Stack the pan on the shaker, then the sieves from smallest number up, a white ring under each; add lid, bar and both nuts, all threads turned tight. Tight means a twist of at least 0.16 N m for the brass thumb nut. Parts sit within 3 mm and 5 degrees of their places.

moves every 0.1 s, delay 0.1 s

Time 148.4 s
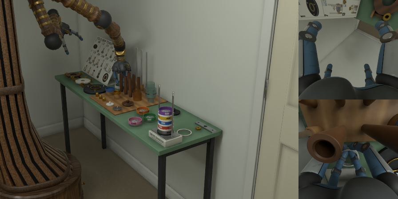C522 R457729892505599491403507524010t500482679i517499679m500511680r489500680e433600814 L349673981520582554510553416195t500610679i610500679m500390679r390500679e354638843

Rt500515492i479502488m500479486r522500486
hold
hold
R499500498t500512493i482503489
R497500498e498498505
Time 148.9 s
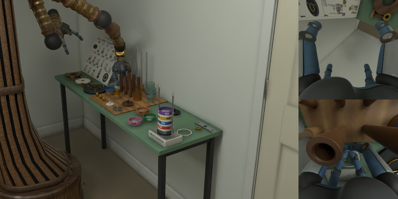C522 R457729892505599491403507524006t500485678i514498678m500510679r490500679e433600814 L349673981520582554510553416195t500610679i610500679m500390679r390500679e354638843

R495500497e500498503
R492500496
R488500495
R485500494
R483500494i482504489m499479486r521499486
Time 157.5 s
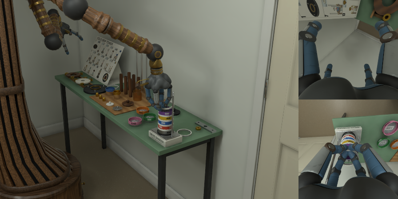C522 R514686697511599506526492596006t500484679i515499678m500510678r490500678e420560671 L349673980519582554510553416195t500610679i610500679m500390679r390500679e354639844

Rt498510495
R498501501500499500500t498509495
R498505501500497500500t498509495
R498506501500496500500t498510495
R499505500500497500500t498510495
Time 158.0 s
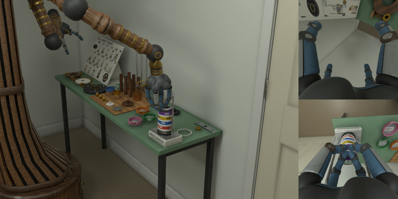C522 R514688697510599506523492597006t500484679i515499678m500510678r490500678e420562671 L349673980519582554510553416195t500610679i610500679m500390679r390500679e354639844

R499503500t498510495r525497483
Rt498510495
R498499501t498510494
Rt498510494
Rt498510494
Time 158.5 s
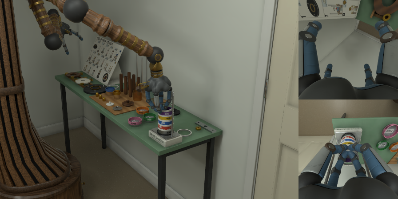C522 R514689697510599506522492597006t500484679i515499678m500510678r490500678e421563672 L349673980519582554510553416195t500610679i610500679m500390679r390500679e354639844

Rt498509495
Rt498509495
Rt498509495
Rt498510495
R499499501t498510495
R500499501t498510495
Rt499505497i493504497m500487492r513499492
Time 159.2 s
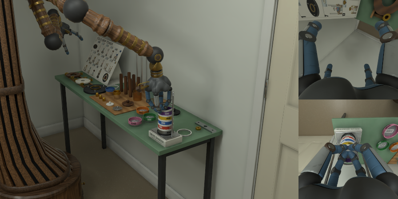C522 R514689697510599506522492597006t500484679i515499678m500510678r490500678e421563672 L349673980519582554510553416195t500610679i610500679m500390679r390500679e354639844

R499500501t500500499i499500500m500499500r501500500
R499500501t500499500i501500500m500501500r499500500
Rt500498500i502501499m500501499r499500499
Rt500498500i502501500m500501499r499499499
Rt500497500i503501500m500502499r498499499
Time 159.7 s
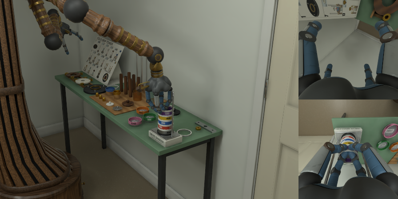C522 R514689697510599506522492597012t500482679i517498678m500513678r487500679e421563672 L349673980519582554510553416195t500610679i610500679m500390679r390500679e354639844

R499497501t500495500i506502500m500507500r492499500
R498493501i506502500m500508500r492500500
R498489500t500498501i503501501
R499487500t500502501i500500501m500503501
R497487498t500502500e500491498
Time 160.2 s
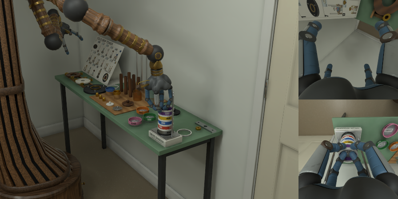C522 R514686697510599506522492597023t500477679i523500679m500520678r479500678e420561671 L349673980519582554510553416195t500610679i610500679m500390679r390500679e354639844

R492487495
R494488497i499500500
R502491503r499499501
R511493510
R516495512r499499501
